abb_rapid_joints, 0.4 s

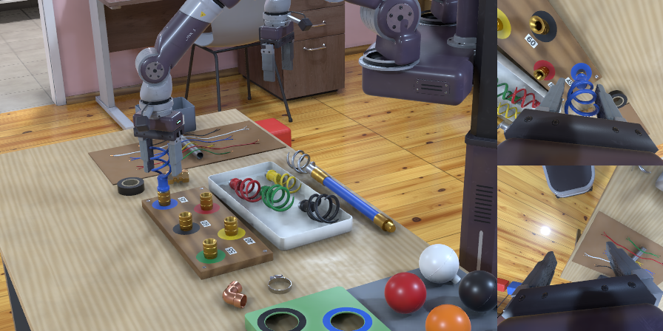R joints -31 27 28 89 0 37 31, 413 27 178, 0 0 -100, 0 100 0, 94. L joints 42 57 15 63 0 45 -127, 441 531 106, -1 0 -100, 100 8 -1, 56. Torso joints 769. Camera -513 1854 803, 45 -80 -40, -88 -47 -4
T_ROB_R: MoveAbsJ [-31.3,26.9,27.7,88.5,0.0,36.9,31.3], vmax, fine, tool0;
T_ROB_R: g_MoveTo 94.0;
T_ROB_L: MoveAbsJ [41.8,56.5,14.8,63.4,-0.2,45.4,-127.0], vmax, fine, tool0;
T_ROB_L: g_MoveTo 56.1;
Set_torso [768.9];

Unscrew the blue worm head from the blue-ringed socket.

T_ROB_R: MoveAbsJ [-31.4,26.8,27.7,88.6,-0.1,36.9,31.4], vmax, fine, tool0;
T_ROB_L: MoveAbsJ [42.0,56.3,15.1,63.4,0.0,45.2,-163.1], vmax, fine, tool0;
T_ROB_L: g_MoveTo 38.1;
